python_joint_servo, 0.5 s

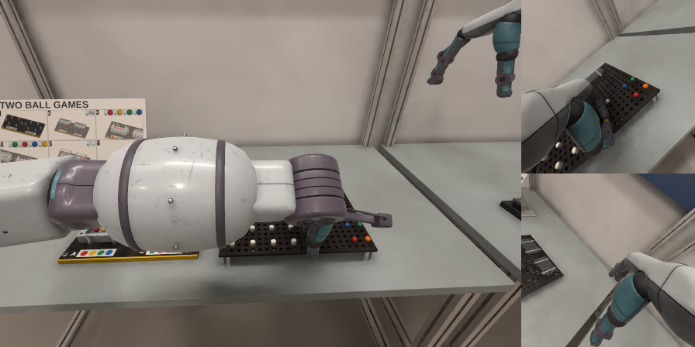R joints 41 90 32 94 90 -89 4, 602 -676 1138, 0 0 -100, 100 0 0, 119, tips 21 -14 152, 30 130 154, 6 130 155. L joints 127 6 -93 113 51 -76 79, 570 -293 833, 1 -2 -100, -82 57 -2, 0, tips 24 -43 134, 27 -72 135, 8 -54 93. Torso joints 272. Base. Head -23 31. Camera 263 -35 1244, 79 -34 -52, -39 -92 0
right.servo_j([0.713, 1.564, 0.559, 1.640, 1.564, -1.559, 0.066])
right.gripper.move(0.119)
right.move_thumb(0.021, -0.014, 0.152)
right.move_index(0.030, 0.130, 0.154)
right.move_middle(0.006, 0.130, 0.155)
left.servo_j([2.211, 0.105, -1.632, 1.977, 0.897, -1.335, 1.373])
left.gripper.move(0.000)
left.move_thumb(0.024, -0.043, 0.134)
left.move_index(0.027, -0.072, 0.135)
left.move_middle(0.008, -0.054, 0.093)
torso.move(0.272)
base.move(0.000, 0.000, 0.000)
head.move(-0.405, 0.544)

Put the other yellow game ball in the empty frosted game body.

left.servo_j([2.239, 0.115, -1.613, 1.982, 0.933, -1.339, 1.363])
left.move_thumb(0.025, -0.046, 0.132)
left.move_index(0.028, -0.069, 0.134)
left.move_middle(0.008, -0.054, 0.085)
